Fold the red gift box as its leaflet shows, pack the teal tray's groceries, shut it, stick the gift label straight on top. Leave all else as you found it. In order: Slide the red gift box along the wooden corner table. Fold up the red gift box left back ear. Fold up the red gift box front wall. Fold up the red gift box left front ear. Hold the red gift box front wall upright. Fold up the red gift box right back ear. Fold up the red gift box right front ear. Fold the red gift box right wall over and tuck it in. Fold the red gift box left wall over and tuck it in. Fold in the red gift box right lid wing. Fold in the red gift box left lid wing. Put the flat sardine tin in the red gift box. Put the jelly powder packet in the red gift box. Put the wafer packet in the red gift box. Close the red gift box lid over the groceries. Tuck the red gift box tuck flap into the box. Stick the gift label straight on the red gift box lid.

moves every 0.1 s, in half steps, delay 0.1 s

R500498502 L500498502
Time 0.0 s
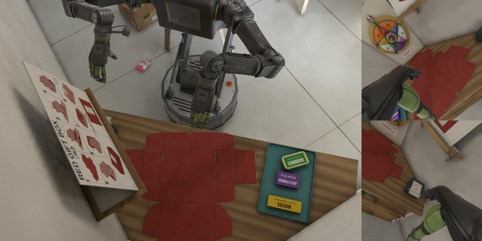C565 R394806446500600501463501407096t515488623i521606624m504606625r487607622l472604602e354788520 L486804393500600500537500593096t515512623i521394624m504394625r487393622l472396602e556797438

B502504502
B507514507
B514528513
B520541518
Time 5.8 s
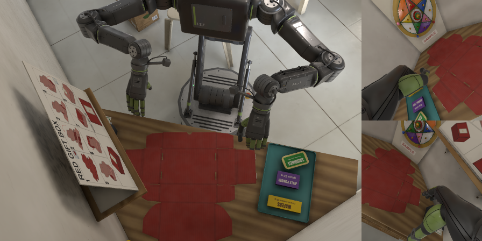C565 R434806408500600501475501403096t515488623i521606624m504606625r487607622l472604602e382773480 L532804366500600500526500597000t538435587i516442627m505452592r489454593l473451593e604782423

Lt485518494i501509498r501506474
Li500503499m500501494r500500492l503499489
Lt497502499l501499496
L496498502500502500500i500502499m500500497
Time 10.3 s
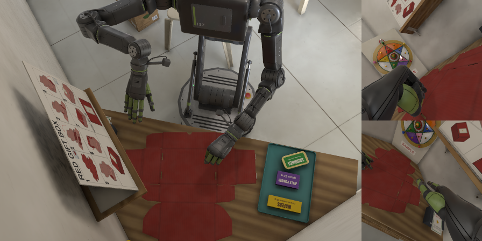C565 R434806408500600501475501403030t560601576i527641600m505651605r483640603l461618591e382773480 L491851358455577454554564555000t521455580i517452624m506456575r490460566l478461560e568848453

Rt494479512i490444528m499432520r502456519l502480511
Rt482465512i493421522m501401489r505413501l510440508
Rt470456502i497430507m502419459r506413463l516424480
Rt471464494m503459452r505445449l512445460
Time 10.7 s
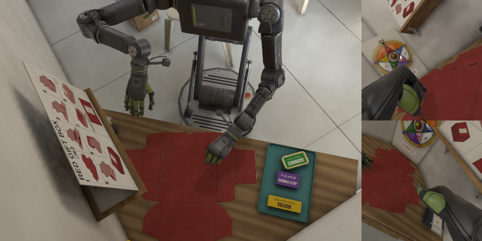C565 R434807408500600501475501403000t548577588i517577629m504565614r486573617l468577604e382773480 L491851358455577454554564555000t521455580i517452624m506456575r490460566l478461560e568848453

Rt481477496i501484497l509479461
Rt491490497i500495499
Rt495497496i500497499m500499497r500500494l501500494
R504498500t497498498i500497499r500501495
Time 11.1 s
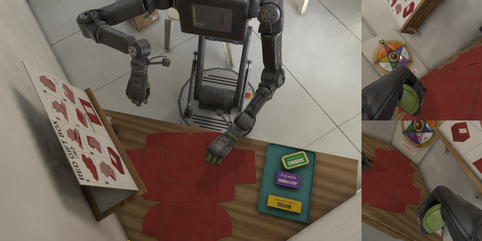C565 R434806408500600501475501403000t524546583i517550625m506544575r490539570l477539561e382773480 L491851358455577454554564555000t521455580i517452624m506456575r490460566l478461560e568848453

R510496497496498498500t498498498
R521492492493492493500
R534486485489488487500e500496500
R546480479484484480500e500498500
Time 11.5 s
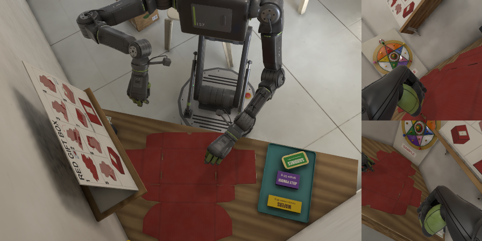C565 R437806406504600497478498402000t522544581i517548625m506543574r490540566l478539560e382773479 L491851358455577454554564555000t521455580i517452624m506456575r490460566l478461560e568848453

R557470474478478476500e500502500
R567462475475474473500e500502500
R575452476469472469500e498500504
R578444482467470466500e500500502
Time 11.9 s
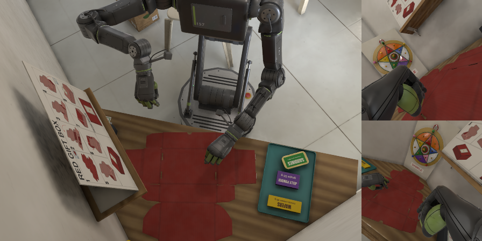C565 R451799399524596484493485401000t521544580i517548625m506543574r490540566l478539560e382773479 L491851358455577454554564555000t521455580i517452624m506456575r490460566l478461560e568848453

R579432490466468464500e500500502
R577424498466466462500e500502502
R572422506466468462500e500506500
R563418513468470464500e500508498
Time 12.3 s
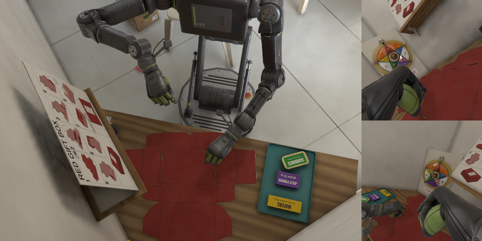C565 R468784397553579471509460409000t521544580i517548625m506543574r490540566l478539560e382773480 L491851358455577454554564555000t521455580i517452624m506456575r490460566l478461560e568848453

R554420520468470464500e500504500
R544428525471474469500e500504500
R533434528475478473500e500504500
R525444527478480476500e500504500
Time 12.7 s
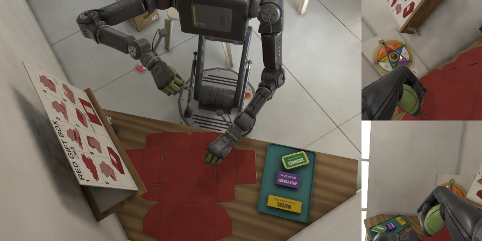C565 R480766400576557468514438423000t521544580i517548625m506543574r490540566l478539560e382773480 L491850358455576454554564555000t521455580i517452624m506456575r490460566l478461560e568847453

R518458522484484482500
R512472515489490489500
R507484509495496493500
hold
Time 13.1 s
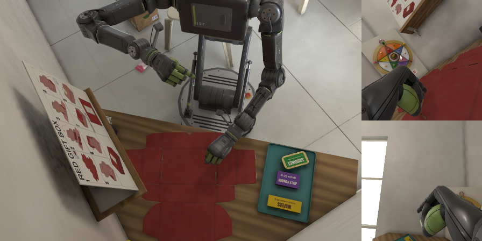C565 R483758404585544471513429431000t521544580i517548625m506543574r490540566l478539560e382774480 L491851358455577454554564555000t521455580i517452624m506456575r490460566l478461560e568847453

hold
hold
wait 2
R506498505
hold
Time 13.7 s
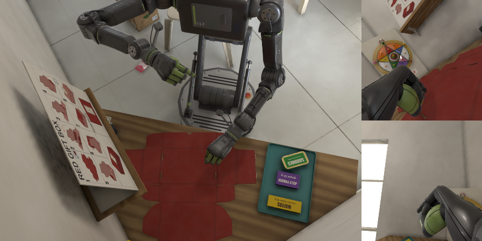C565 R484758404585543471513428431000t521544580i517548625m506543574r490540566l478539560e382775479 L491851358455577454554564555000t521455580i517452624m506456575r490460566l478461560e568847453

R504498504
hold
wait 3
R504498502502498498500
R504498504506498497500
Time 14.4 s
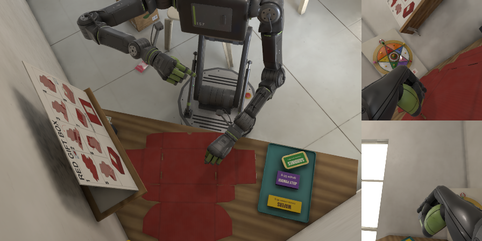C565 R484758405585543471513429431000t521544580i517548625m506543574r490540566l478539560e382774479 L491851358455577454554564555000t521455580i517452624m506456575r490460566l478461560e568847453

R505498507511498495500
R507500507513496491500
R507500509517496490500
R507498509521496488500
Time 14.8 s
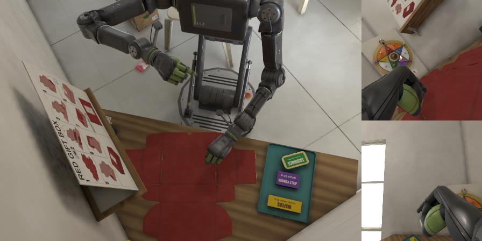C565 R485758406588541477511434426000t521544580i517548625m506543574r490540566l478539560e382774479 L491851358455577454554564555000t521455580i517452624m506456575r490460566l478461560e568847453

R509498511526494485500
R511498511528492483500
R511496511532492481500e502488498
R511496511536492480500e502490498
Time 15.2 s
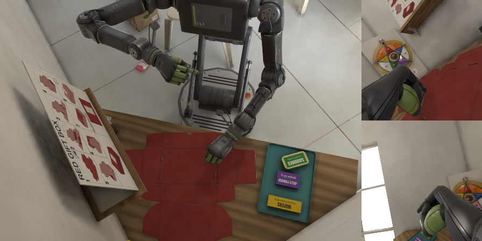C565 R486757408594533489508449414000t521544580i517548625m506543574r490540566l478539560e382772479 L491851358455577454554564555000t521455580i517452624m506456575r490460566l478461560e568847453

R511496513539492478500e502492498
R511494513541494476500e502486500
R509492511545494475500e502490498
R509492511547492473500e500492500
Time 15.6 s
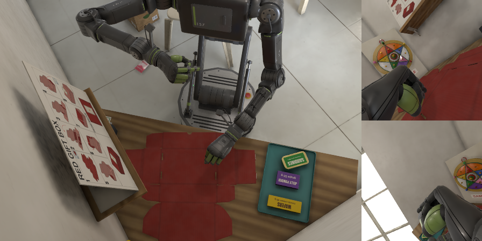C565 R488756410598518501506476403000t521544580i517548625m506543574r490540566l478539560e382770480 L491851358455577454554564555000t521455580i517452624m506456575r490460566l478461560e568848453

R509490511549492471500e502490498
R507490509551492471500e502492498
R507488507553492469500e500490500
R506490505555494470500e502486500
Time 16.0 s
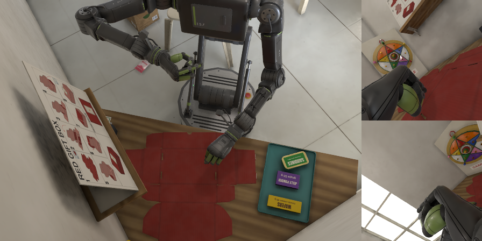C565 R489753412599493509510512401000t521544580i517548625m506543574r490540566l478539560e382767480 L491851358455577454554564555000t521455580i517452624m506456575r490460566l478461560e568847453

R504488504558494468500e502488500
R502488502560494466500e502490500
R500488498560494466500e502488500
R498490496562494466500e502488500
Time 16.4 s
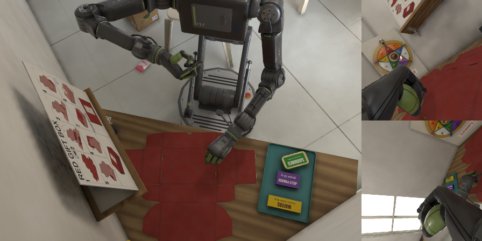C565 R489750412594465504522549416000t521544580i517548625m506543574r490540566l478539560e382764480 L491851358455577454554564555000t521455580i517452624m506456575r490460566l478461560e568848453

R497488494562496466500e502486502
R495490491562498464500e502488502
R495492489562498464500e502486502
R493494489562498464500e502486502
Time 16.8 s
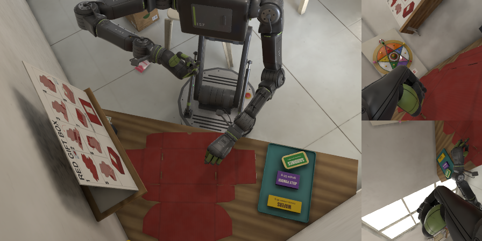C565 R488748409581444484541574446000t521544580i517548625m506543574r490540566l478539560e383761481 L491851358455577454554564555000t521455580i517452624m506456575r490460566l478461560e568848453

R491496487562498464500e502488502
R491498487560500466500e502490502
R491500487560500466500e502490502
R491502487558500466500e504484502
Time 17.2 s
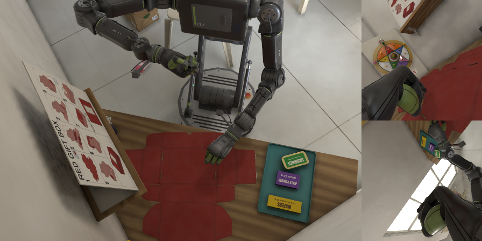C565 R485747405565438456561577482000t521544580i517548625m506543574r490540566l478539560e383758482 L491851358455577454554564555000t521455580i517452624m506456575r490460566l478461560e568848453

R489502487556502466500e502486504
R489504487554502467500e502488504
R489506487552502469500e502488504
R491508487550504469500e502490502
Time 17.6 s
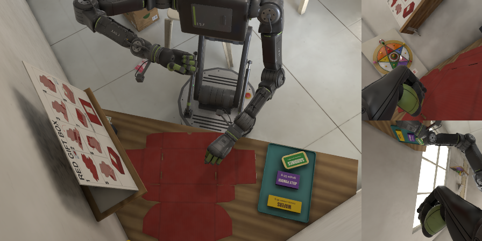C565 R482749400549447431579560511000t521544580i517548625m506543574r490540566l478539560e383755483 L491851358455577454554564555000t521455580i517452624m506456575r490460566l478461560e568848453

R491506489547504471500e502490502
R491508491545504473500e502492502
R491506493541504472500e502490504
R493508493539504474500e502492502
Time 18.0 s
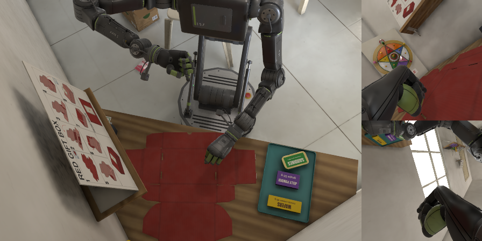C565 R479752397537465414591535525000t521544580i517548625m506543574r490540566l478539560e384753484 L491851358455577454554564555000t521455580i517452624m506456575r490460566l478461560e568848453

R494508495535504477500e502492502
R494508495530502479500e502492502
R494506497528502481500e502492502
R496504498526504483500e502492502
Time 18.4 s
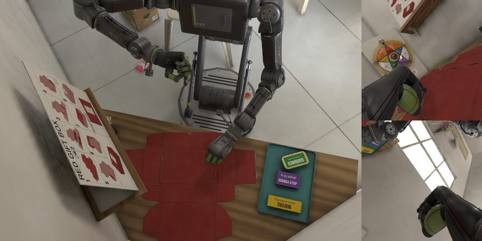C565 R477755395530482406595511529000t521544580i517548625m506543574r490540566l478539560e384751485 L491851358455577454554564555000t521455580i517452624m506456575r490460566l478461560e568848453

R496504498522504484500
R498504500517502488500
R498502500513502491500
R500502500509502493500
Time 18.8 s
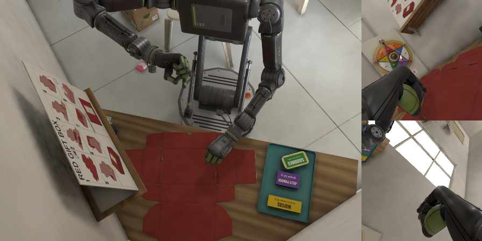C565 R475756394527494404596496527000t521544580i517548625m506543574r490540566l478539560e384751485 L491851358455577454554564555000t521455580i517452624m506456575r490460566l478461560e568848453

R500500502507502495500
R502500502e502494500
Re502496498
hold
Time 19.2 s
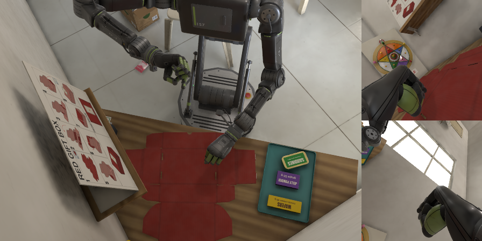C565 R475757394526497403596492526000t521544580i517548625m506543574r490540566l478539560e384750485 L491851358455577454554564555000t521455580i517452624m506456575r490460566l478461560e568848453

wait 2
R504498502
R506496499
R509496491502498500500
R514496485e505518476
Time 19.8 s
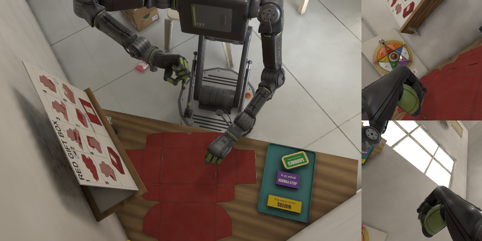C565 R475757393526497403596492526000t521544580i517548625m506543574r490540566l478539560e385751484 L491851358455577454554564555000t521455580i517452624m506456575r490460566l478461560e568848453

R516498478502500502500e509518469
R519496472504500500500e512522463
R521494468504500498500e515530457
R520494464506502497500e515538451
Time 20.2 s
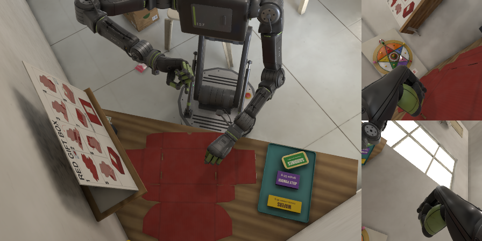C565 R479757387526500404596492526000t521544580i517548625m506543574r490540566l478539560e387755476 L491851358455577454554564555000t521455580i517452624m506456575r490460566l478461560e568848453

R518494460509502495500e519546452
R515496453509502493500e524554448
R509500449511504489500e525562450
R500504446516506486500e527572455
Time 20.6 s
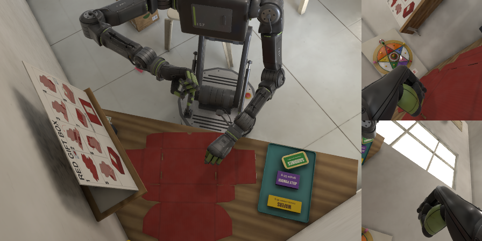C565 R482756377525506403596486524000t521544580i517548625m506543574r490540566l478539560e392767465 L491850358455577454554564555000t521455580i517452624m506456575r490460566l478461560e568848453

R490512443520508482500e531582455
R478522439522510478500e536590462
R466536438527512475500e540590468
R454554437533512473500e543594476
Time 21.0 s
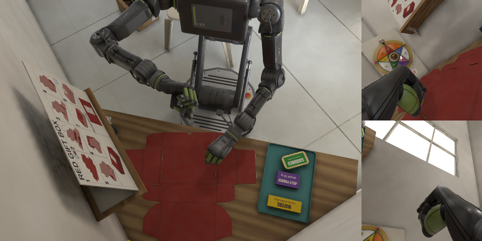C565 R478761363521518404594469514000t521544580i517548625m506543574r490540566l478539560e399785457 L491851358455577454554564555000t521455580i517452624m506456575r490460566l478461560e568848453

R446572442535512472500e546598485
R439594447539512470500e547598495
R436614457542514468500e548596503
R439630469544512466500e549592511
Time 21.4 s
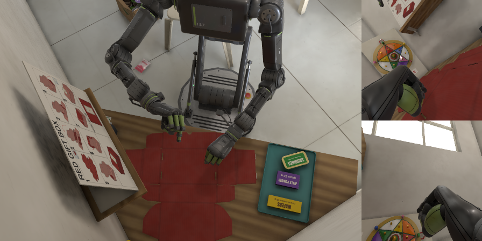C565 R466780351519541411585447494000t521544580i517548625m506543574r490540566l478539560e409806456 L491851358455577454554564555000t521455580i517452624m506456575r490460566l478461560e568848453

R444642482546512467500e548586517
R450648497544510468500e546578521
R459650510541508470500e543570527
R468642519539506472500e541560526
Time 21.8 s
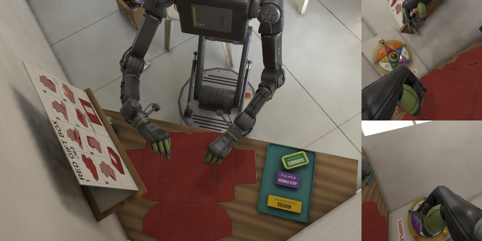C565 R455813349526563427568435468000t521544580i517548625m506543574r490540566l478539560e419824461 L491851358455577454554564555000t521455580i517452624m506456575r490460566l478461560e568848453

R477634528537506476500e537550526
R485618533533504477500e534542524
R491596531526504481500e528532521
R495576528522502486500e520524516
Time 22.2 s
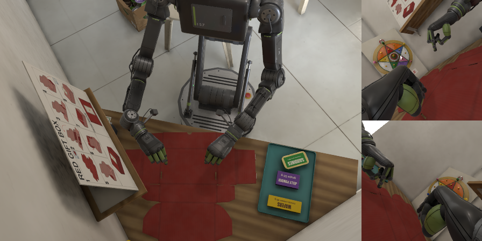C565 R450842356537574444554434448000t521544580i517548625m506543574r490540566l478539560e426834467 L491851358455577454554564555000t521455580i517452624m506456575r490460566l478461560e568848453

R498550522515502490500e515516510
R499528514
R499508506502500498500
R500498502
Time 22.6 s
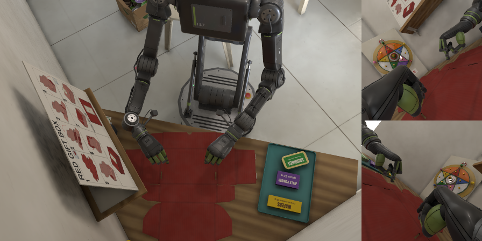C565 R450852360541576450549436441000t521544580i517548625m506543574r490540566l478539560e428836469 L491851358455577454554564555000t521455580i517452624m506456575r490460566l478461560e568848453

hold
hold
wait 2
R500494502
hold
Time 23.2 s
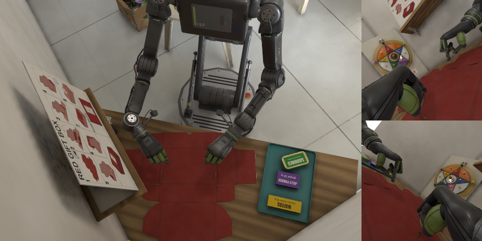C565 R450852360541577451549436441000t521544581i517548625m506543574r490540566l478539560e428836469 L491851358455577454554564555000t521455580i517452624m506456575r490460566l478461560e568848453

R500496502
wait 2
R511522489 L493524489
R520548478 L484548478500498500500
R520554480 L486554478
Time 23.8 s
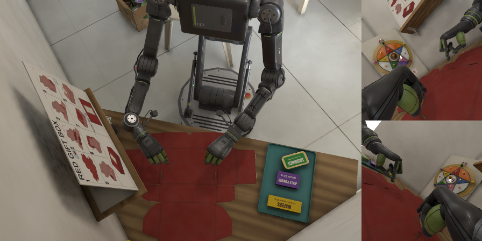C565 R451855358542576451549435441000t521544580i517548625m506543574r490540566l478539560e430835466 L490854356455577454554564555000t521455580i517452624m506456575r490460566l478461560e567847451

R509546489 L491546487
R504534498 L498534498500500500500
R502524502 L502522502
R500518504 L502518504
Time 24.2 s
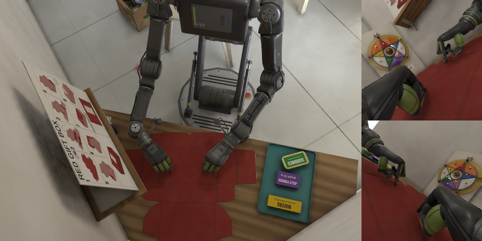C565 R453865355542576451549435441000t521544580i517548625m506543574r490540566l478539560e433834463 L488864353455577454553564555000t521455580i517452624m506456575r490460566l478461560e567846450

R500516502 L500518504
R502510502 L500512502
Ri500499500
hold
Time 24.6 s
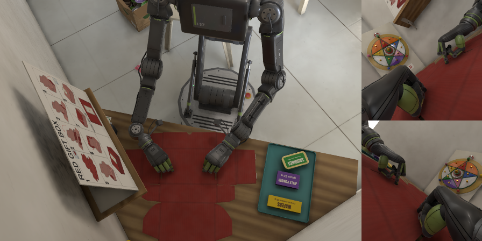C565 R453867356541576450549435442000t521544580i517549625m506543574r490540566l478539560e434833463 L488866354455576453553565555000t521455580i517451625m506456575r490460566l478461560e568846449

R500504500
hold
hold
R500508502
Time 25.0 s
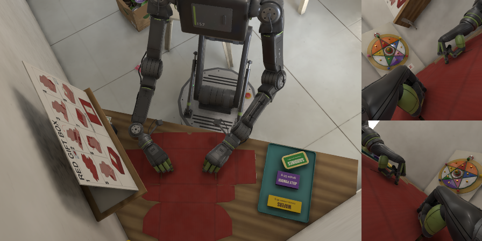C565 R453867355542576450549435442000t521544580i517548625m506543574r490540566l478539560e434833462 L488866354455576453553565555000t521455580i517451625m506456575r490460566l478461560e568846449

R502510504i500499500 L499510506
R506512523 L505510525i500502499
R512510543 L513510548
R516508558 L516508562i501505498
R518506562i501495499e489540563 L517506566i502510497
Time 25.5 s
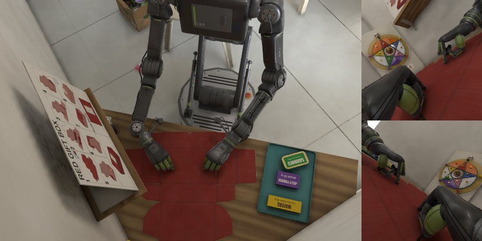C565 R454868360541576450549435442000t521544580i516553626m506543574r490540566l478539560e434840471 L490866359455576453553565555000t521455580i516445626m506456575r490460566l478461560e570849457

R518506560i501491497e480530560 L519506564i502512496
R518506556i501493498e474524558 L518506562i502510497
R518508556i501492497e472520557 L518506560i501510497
R518508558i501493498 L518508560i502510496
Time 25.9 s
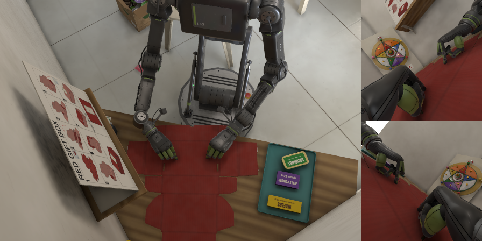C565 R458868372541576450549435442000t521544580i517551626m506543574r490540566l478539560e428846484 L494866372455576453553565555000t521455580i517448626m506456575r490460566l478461560e574853469

R518508558i502491497 L518508560i501509497
R518508558i501492498 L520508562i502509497
R518508558i502491497 L520508562i501509497
R518508556i502489496 L518510558i501508497e514500556
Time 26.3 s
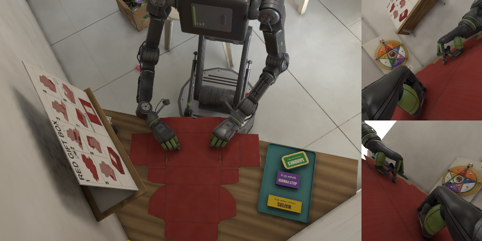C565 R461868383541576450548435442000t521544580i517551626m506543574r490540566l478539560e427849495 L498866384455576453552565555000t521455580i517451625m506456575r490460566l478461560e578854481

R516510556 L512510537e508500537
R516510558
R518512558i501493498 Li501506498
R516512554 Li501505498
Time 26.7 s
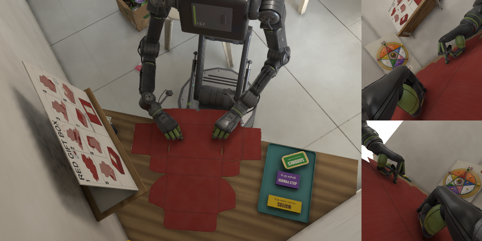C565 R464867394541576449548435442000t521544580i518548624m506543574r490540566l478539560e427851506 L499866390455576453552565555000t521456580i517454624m506456575r490460566l478461560e578854486

R512512535
R508510517i501490496
hold
Ri501488496 L502510502i501506498
